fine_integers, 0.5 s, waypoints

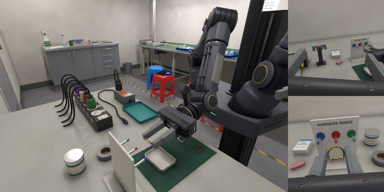R 574 220 117, 96 21 -20, 22 -98 0, 31. L 308 405 255, 100 -6 -7, -6 -99 -12, 110. Camera 721 527 403, -35 -84 -42, -92 39 -2
57408,22016,11725,-23193,-2607,-18928,3085,30794,40491,25527,-22604,1963,-21109,11000

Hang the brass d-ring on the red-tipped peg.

59035,22370,11731,-23209,-2639,-18909,1887,30784,40495,25530,-22585,1975,-21118,11000
